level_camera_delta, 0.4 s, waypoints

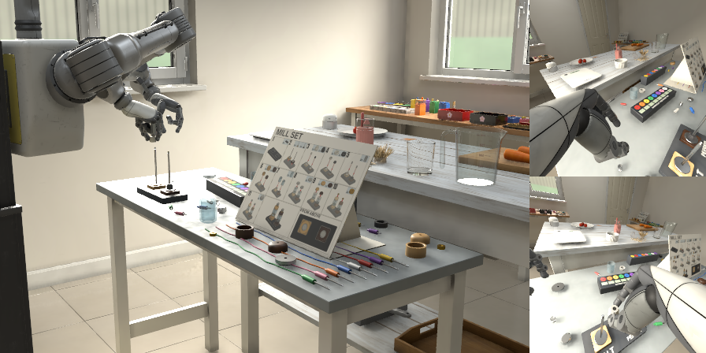R -376 329 2116, 8 90 42, 98 0 -19, 7, tips 16 34 134, 17 66 136, 7 47 73, -11 45 65. L -342 330 2303, 6 88 -48, -99 0 -13, 18, tips 15 -27 135, 16 -75 136, 7 -47 80, -11 -43 71. Base. Camera 529, 0 22 98, 100 0 0

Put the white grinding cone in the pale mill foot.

R503511517500500500493t502504499i501494498m500500500r500500500 L500500500500500500499t500500500i500500500m500500500r500500500
